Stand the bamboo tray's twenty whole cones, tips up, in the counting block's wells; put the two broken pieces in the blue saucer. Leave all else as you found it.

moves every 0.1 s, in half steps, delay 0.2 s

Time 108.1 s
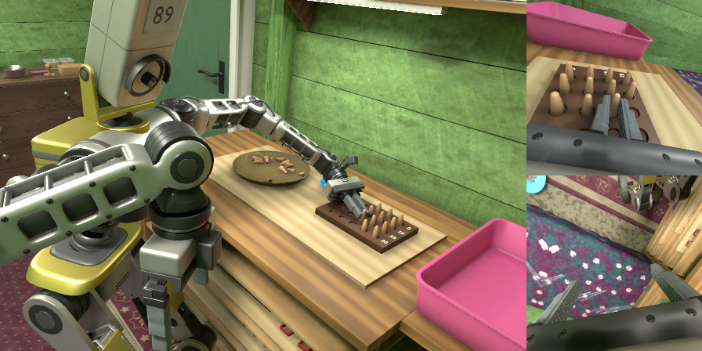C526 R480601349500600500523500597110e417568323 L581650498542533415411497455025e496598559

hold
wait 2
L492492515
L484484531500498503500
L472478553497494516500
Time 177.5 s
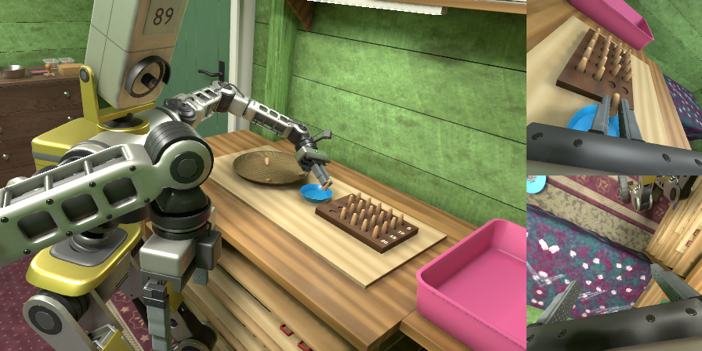C526 R480601349500600500523500597110e417569323 L562643524541538417416481450014e474593572

L525514453504508477500
L517514472
L508510488
hold
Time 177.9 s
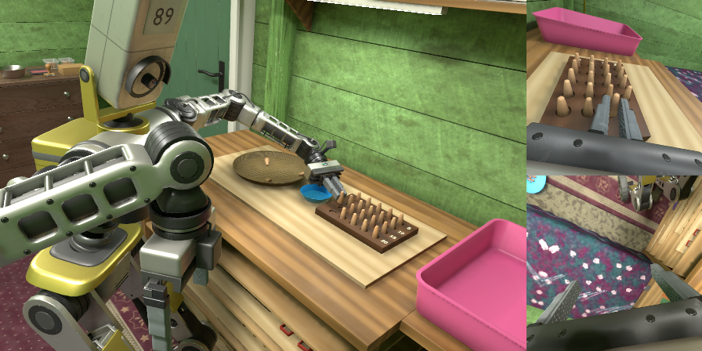C526 R480601349500600500523500597110e417569323 L568646513542533415411500455014e480597569

hold
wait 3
L497500500
hold
hold
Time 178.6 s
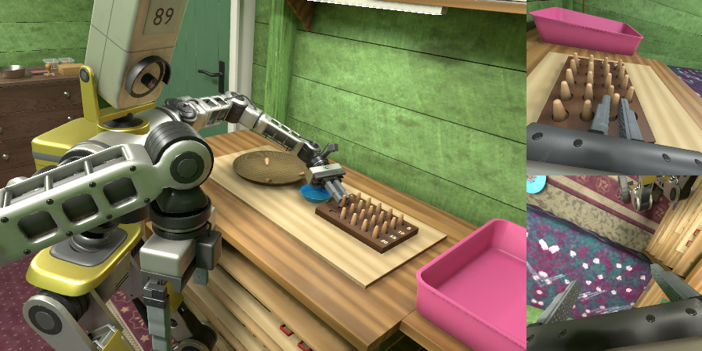C526 R480601349500600500523500597110e417569323 L568647513542533416411500455014e481598569

hold
L501506498500500500490
L501512498502500501500
L501514498
L500514500
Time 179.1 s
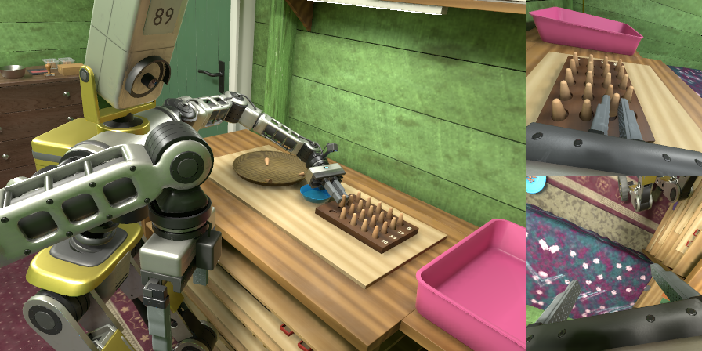C526 R480601349500600500523500597110e417569323 L568647513542533416411500455014e481598569

L500510500
L500504500500498500511
hold
L500500500500500500500
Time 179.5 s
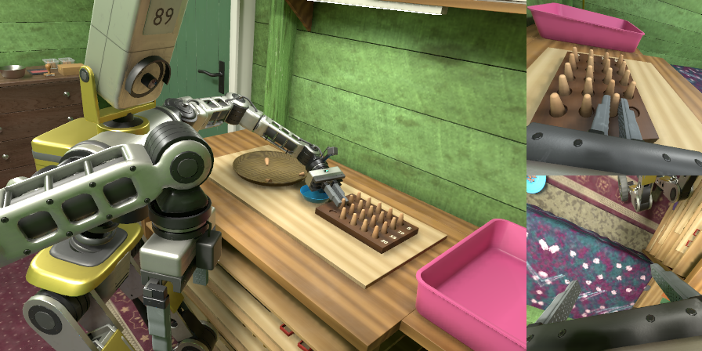C526 R480601349500600500523500597110e417569323 L569650513542533416411500455014e481599569

hold
hold
hold
L491494516
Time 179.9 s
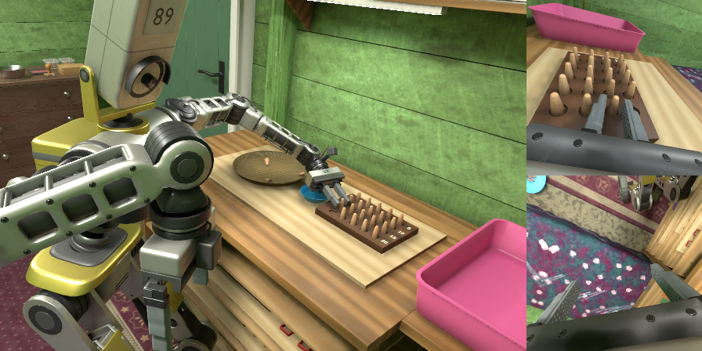C526 R480601349500600500523500597110e417569323 L569650513543533416411500455025e481599569

L480484535503500500500
L460474564516500503500
L443472583531500504500
L433478595549502505500
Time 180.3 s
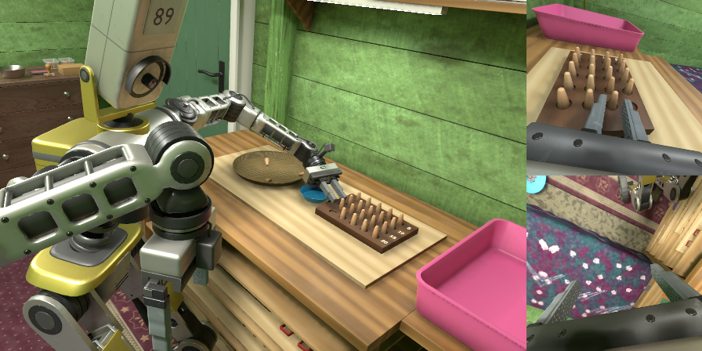C526 R480601349500600500523500597110e417569323 L564647520542538418411501455025e476595572

L430488595559504509500
L429494597567506511500e429468515
L427500599573510513500e438470507
L425502604578512517500e452472503
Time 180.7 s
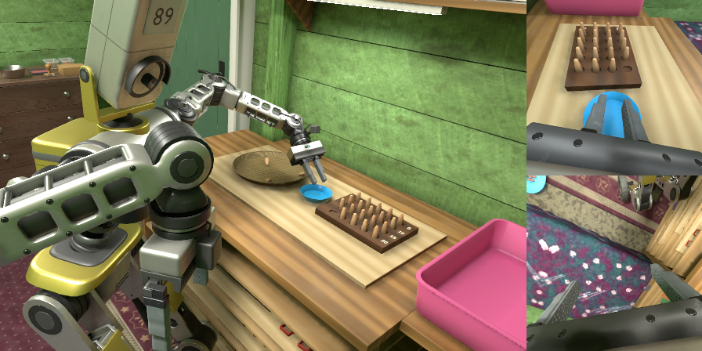C526 R480601349500600500523500597110e417569323 L548643543537574443409516462025e459585576

L422504610581514523500e463470500
L421502612581516526500e473470498
L418502612580518530500
L418502612573516532500
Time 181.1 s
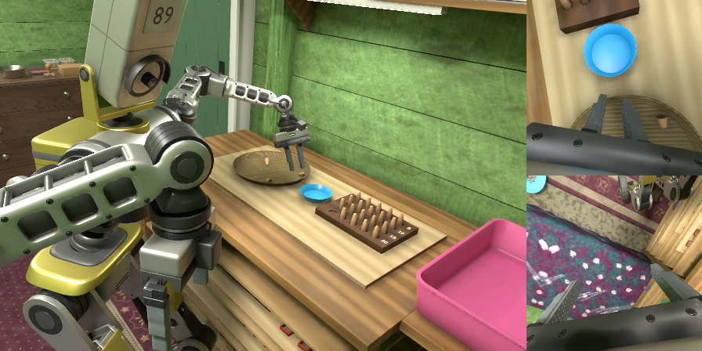C526 R480601349500600500523500597110e417569323 L533644563522596485404519480025e450578576

L420506610566514531500
L434512594549512526500
L451516571531508519500
L472520544515504510500
